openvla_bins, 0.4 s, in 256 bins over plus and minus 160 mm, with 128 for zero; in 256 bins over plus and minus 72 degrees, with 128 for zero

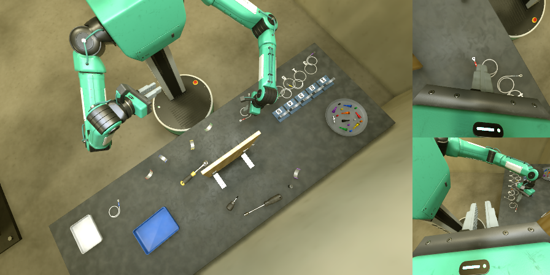R -180 -174 705, 57 -58 58, 80 57 -20, 16. L 219 -153 1098, -27 18 95, 16 -96 22, 0. Base. Camera 1183, -8 -22 -97

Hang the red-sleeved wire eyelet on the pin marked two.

128 128 128 128 128 128 37 127 132 137 130 136 123 25 128 128 128
